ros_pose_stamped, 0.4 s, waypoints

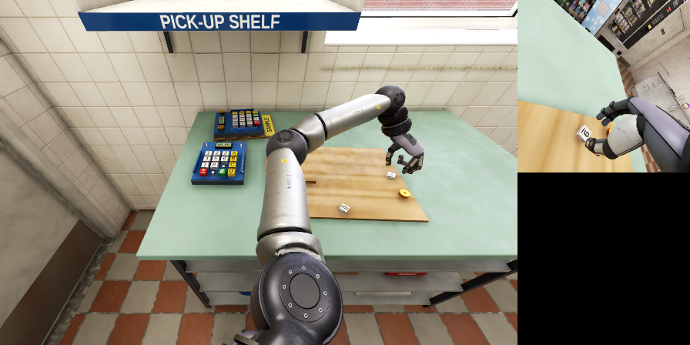R -121 -633 59, 0 0 -100, -97 25 0, 31, tips 13 17 104, 20 61 106, 5 61 105, -9 33 56. Base. Head -67 45. Camera 81 -78 458, 28 -65 -70, -92 -39 0
pose: {position: {x: -0.1208, y: -0.6329, z: 0.0586}, orientation: {x: 0.613, y: -0.790, z: 0.001, w: 0.000}}
gripper: {position: 0.0312}
thumb: {thumb_x: 0.0128, thumb_y: 0.0173, thumb_z: 0.1043}
index: {index_x: 0.0202, index_y: 0.0611, index_z: 0.1057}
middle: {middle_x: 0.0049, middle_y: 0.0611, middle_z: 0.1049}
ring: {ring_x: -0.0087, ring_y: 0.0334, ring_z: 0.0555}
base: {forward: 0.0000, left: 0.0000, turn_left: 0.000}
head: {pan: -1.168, tilt: 0.778}

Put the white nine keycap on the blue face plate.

pose: {position: {x: -0.1205, y: -0.6326, z: 0.0265}, orientation: {x: 0.613, y: -0.790, z: 0.001, w: 0.000}}
gripper: {position: 0.0316}
thumb: {thumb_x: 0.0127, thumb_y: 0.0174, thumb_z: 0.1043}
index: {index_x: 0.0201, index_y: 0.0609, index_z: 0.1056}
middle: {middle_x: 0.0049, middle_y: 0.0612, middle_z: 0.1049}
ring: {ring_x: -0.0087, ring_y: 0.0334, ring_z: 0.0556}
